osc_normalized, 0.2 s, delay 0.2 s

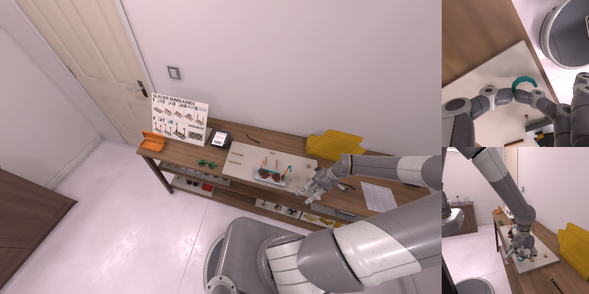R 491 -212 53, 6 9 -99, -84 54 0, 0, tips 0 -16 159, 30 107 171, 0 8 161, -30 110 169. Base. Camera 11 179 869, 58 18 -80, 30 -96 0

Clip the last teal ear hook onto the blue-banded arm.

[0.002, 0.017, 0.081, -0.040, -0.012, 0.014, 1.00, 0.000, 0.014, -0.011, 0.000, 0.008, 0.000, 0.000, -0.024, -0.018, 0.000, 0.004, -0.006, 0.000, 0.000, 0.000]
